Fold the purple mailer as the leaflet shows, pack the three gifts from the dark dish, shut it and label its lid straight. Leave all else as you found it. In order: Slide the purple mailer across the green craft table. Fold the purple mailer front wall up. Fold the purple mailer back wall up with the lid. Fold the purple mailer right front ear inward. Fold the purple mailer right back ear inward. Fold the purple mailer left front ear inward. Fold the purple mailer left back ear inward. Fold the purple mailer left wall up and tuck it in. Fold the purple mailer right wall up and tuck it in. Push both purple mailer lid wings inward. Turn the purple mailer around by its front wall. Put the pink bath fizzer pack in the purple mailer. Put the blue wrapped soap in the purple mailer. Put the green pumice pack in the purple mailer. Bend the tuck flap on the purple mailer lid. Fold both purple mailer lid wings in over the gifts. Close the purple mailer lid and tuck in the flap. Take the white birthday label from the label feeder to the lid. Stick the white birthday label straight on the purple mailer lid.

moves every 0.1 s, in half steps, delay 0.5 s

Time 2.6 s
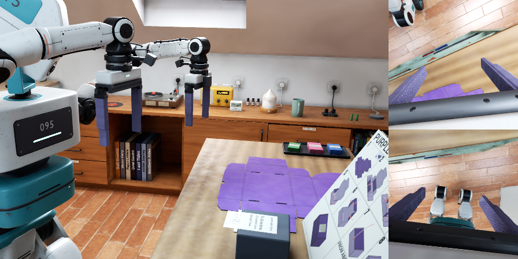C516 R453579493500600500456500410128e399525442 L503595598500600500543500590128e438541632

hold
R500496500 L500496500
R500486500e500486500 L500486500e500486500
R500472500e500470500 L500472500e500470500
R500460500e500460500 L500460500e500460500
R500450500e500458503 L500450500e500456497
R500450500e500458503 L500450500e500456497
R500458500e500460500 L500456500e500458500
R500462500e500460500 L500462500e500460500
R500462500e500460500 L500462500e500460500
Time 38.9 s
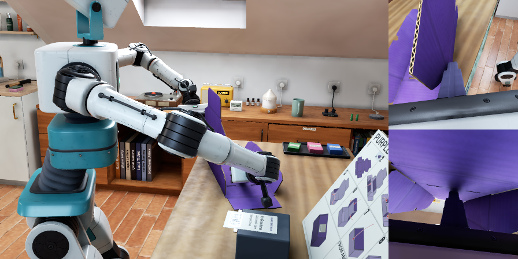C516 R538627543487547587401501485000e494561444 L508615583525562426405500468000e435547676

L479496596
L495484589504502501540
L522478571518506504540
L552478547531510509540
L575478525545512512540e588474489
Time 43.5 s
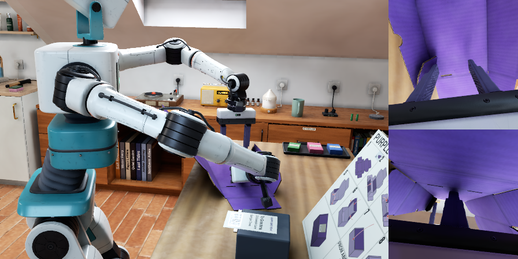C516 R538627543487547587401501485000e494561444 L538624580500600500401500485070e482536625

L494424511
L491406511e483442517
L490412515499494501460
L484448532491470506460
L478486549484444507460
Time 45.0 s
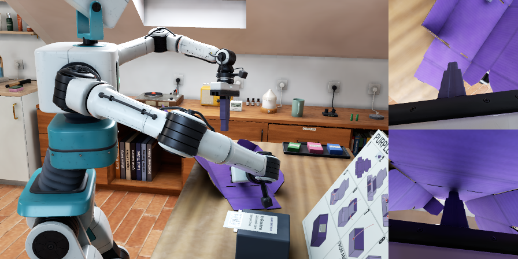C516 R538627543487547587401501485000e494561444 L527605602502596473448478417000e461527656

L419546501474462517500
L434554487479470515500
L464550454487484510500
L496538433e540496489
L527514456507500501500
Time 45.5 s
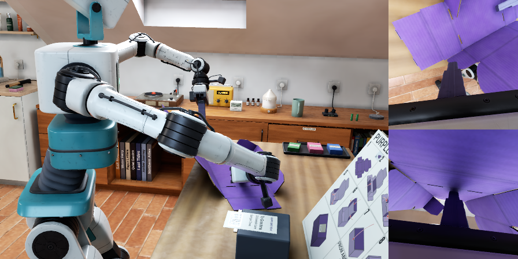C516 R538627544487547587401501485000e494561444 L502613608507585448500448414000e435535675

L550492496513500502500
L552482510521500504500
L548482503530500504500
L541486493528500503500
L534492486524500502500
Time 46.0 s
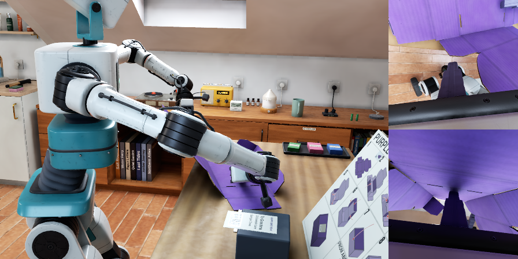C516 R538627543487547587401501485000e494561444 L497622597508583444512444418000e435539675

L530496485521500502500
L531496483520500503500
L528498480520500503500
L527500476520500503500
L526504475523500503500
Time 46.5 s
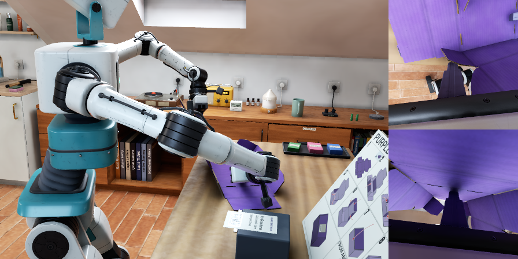C516 R538627543487547587401501485000e494561444 L508618597505593464514464408000e450529666

L527506473520500503500
L527510468513500502500
L527516459507500501500
L519524453e531506455
L505528453e523504463
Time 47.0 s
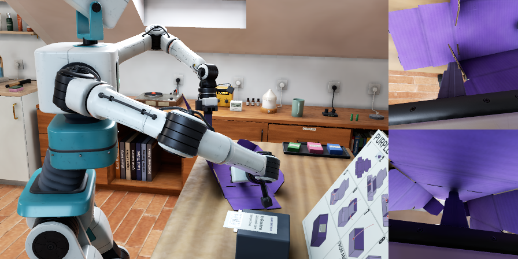C516 R538627544487547587401501485000e494561444 L515617592503599483515483403000e464522651

L492528460
L489526469
L490518482
L494510491
hold
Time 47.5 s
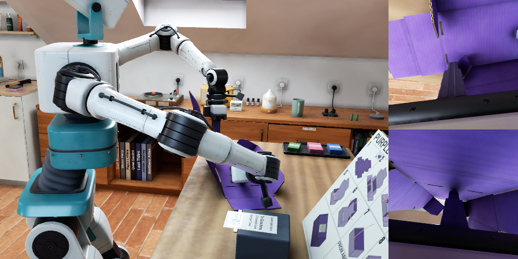C516 R538627543487547587401501485000e494561444 L520622581501600490515490402000e474523638

L501496501
L504462507
R496522493 L508424511
R496494493 L510404513
R496462496 L511412511497500500500
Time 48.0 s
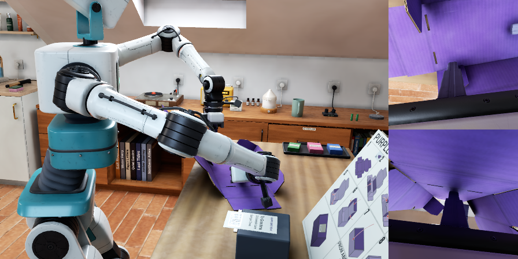C516 R538627543487547587401501485000e494561444 L517625576502600490515490402000e475523635

R500430503e497450486 L526460495484500498500
R500422500e497448486 L543510478472500497500
R501422499e494454486 L551538466466500497500
R503430497496500501540e496456490 L551542466465500495500
R518454487477500497540e507436513 L540550472472500494500
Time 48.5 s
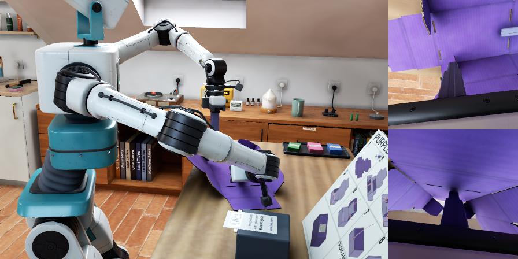C516 R538624543487549586401500485000e493558443 L519607579502599489515489402000e470516639

R534488475458498494540e519426537 L527566482480500494500e510558504
R546498469448500493540 L516568490489500497500e510544499
R547500465445500492540 L506558497e509534497
R547500462444500491524 L500542500
R548496464444500491500e519454577 L500524500
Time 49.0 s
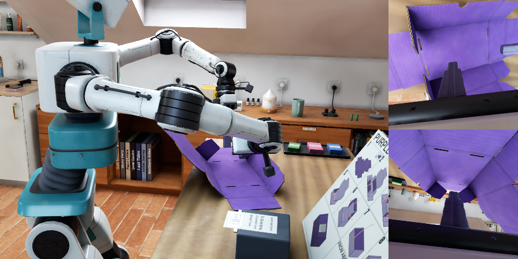C516 R539605541488556582401500485006e493543441 L531614571505593462514462409000e473531644

R547496462444500491500e519472579 L499514501
R546496464445502492500e518482586 L500512500
R544502465445502492500e515492592 L499514501
R538514471449500491500e516510588 L496516501
R524548485469500494500e515528558 L496522501
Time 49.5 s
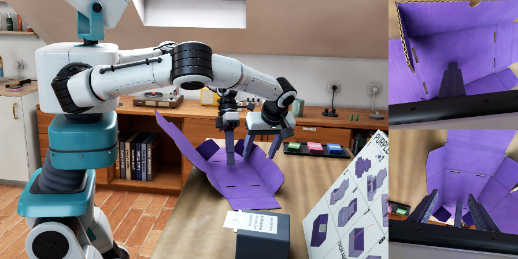C516 R552604532493590544401500485070e499525459 L533628570506590458513457411000e475539643

R511576500487500498500e511542528 L493526501
R506558503 L493526501
R503524503
hold
hold
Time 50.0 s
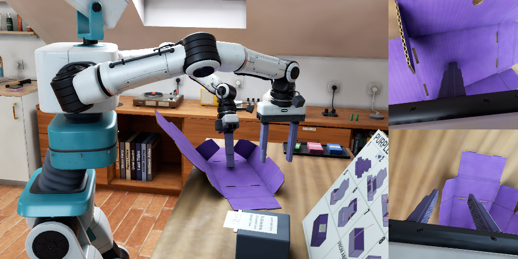C516 R562610524500600500401500486070e503526480 L533629570507590457513457411000e475540643

hold
hold
R504502501
hold
hold
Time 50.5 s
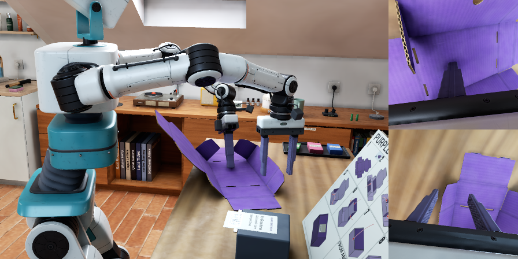C516 R562615525500600500401500486070e504530482 L533629570507590457513456411000e474540644

hold
R501528504e501520496
R500548506e506536497
R501538504e503524500
hold
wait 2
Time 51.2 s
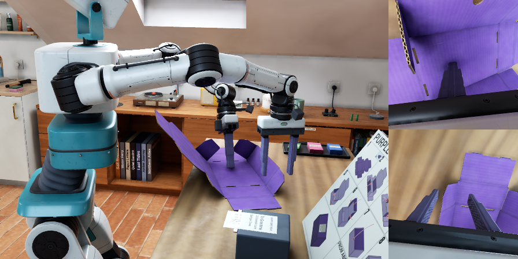C516 R563616525500600500401500486070e504532482 L533629570507590457513456411000e474540644

R485496493
R468490487
R462486493
R462486501
R457486514
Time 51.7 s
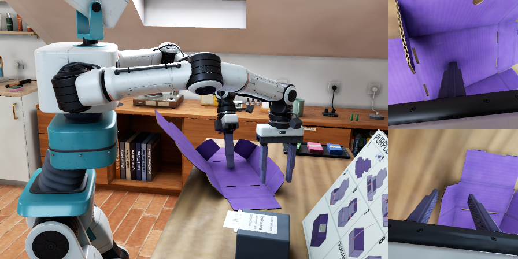C516 R562622526500600500401500486070e505535482 L533629570507590457513456411000e474540644

R455490525
R453496538501500501500
R456502546
R463510553
R474516556
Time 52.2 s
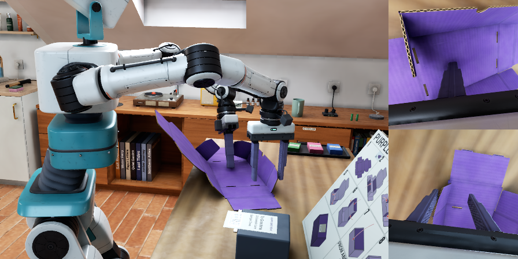C516 R553618524501600500401500486070e503528473 L533629570507590457513456411000e474540644

R482526568
R501530558
R518528541
R522524528
R518516519
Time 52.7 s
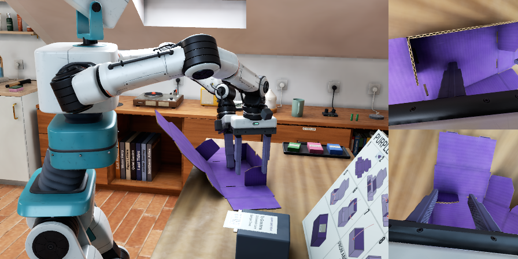C516 R544618533502600499401502489071e503525477 L533629571507590458513457411000e474540644

R511510509
hold
R504496499
R501462493e494470491
R499424487
